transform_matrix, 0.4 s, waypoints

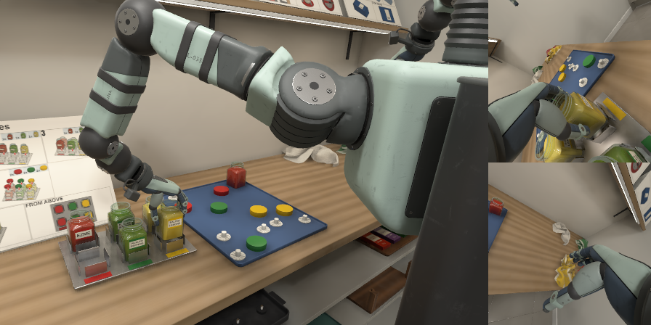R 462 -103 396, 0 0 -100, 100 0 0, 81, tips 13 -10 103, 18 89 104, 3 90 105, -11 90 102. L 303 449 82, 8 -11 -99, -53 84 -13, 49, tips 13 -6 104, 17 -68 105, 3 -68 105, -11 -68 102. Base. Camera -428 333 485, 94 -6 -33, -4 -100 7
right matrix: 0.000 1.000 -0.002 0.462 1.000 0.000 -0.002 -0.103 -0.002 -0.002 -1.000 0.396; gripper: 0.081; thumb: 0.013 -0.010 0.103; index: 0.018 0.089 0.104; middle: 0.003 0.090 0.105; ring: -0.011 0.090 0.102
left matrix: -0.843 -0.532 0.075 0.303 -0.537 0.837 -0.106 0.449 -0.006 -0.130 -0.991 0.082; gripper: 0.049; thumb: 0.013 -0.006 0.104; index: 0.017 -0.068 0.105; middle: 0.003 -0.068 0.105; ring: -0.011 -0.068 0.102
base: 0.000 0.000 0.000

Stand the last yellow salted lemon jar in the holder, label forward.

right matrix: 0.000 1.000 -0.002 0.462 1.000 0.000 -0.002 -0.104 -0.002 -0.002 -1.000 0.396
left matrix: -0.842 -0.535 0.069 0.303 -0.539 0.837 -0.095 0.449 -0.007 -0.118 -0.993 0.062; gripper: 0.033; thumb: 0.013 -0.041 0.096; index: 0.018 -0.048 0.101; middle: 0.004 -0.056 0.103; ring: -0.010 -0.063 0.101
